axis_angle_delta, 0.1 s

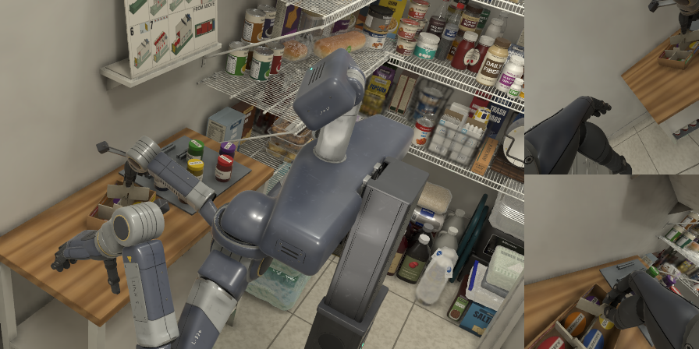R 597 -76 109, 19 1 -98, 53 -85 9, 0, tips 14 38 124, 23 51 125, 6 53 125, -10 43 56, -22 42 51. L 331 343 241, 0 0 -100, -100 0 0, 96, tips 15 12 123, 21 -106 124, 4 -106 125, -13 -107 122, -28 -104 102. Base. Camera -225 932 1070, 32 -77 -56, -85 -49 18

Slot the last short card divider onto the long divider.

right position: 0.0 0.0 -0.2; rotation: -0.01 0.01 -1.00 8.0; thumb: 0.2 1.3 -0.5; index: -0.2 -0.7 -0.4; middle: 0.0 -0.6 -0.3; ring: 0.0 0.0 0.0; little: 0.0 0.0 0.0
left position: 0.0 0.0 0.0; rotation: 0.59 -0.75 -0.30 0.1
base: 0.0 0.0 0.0
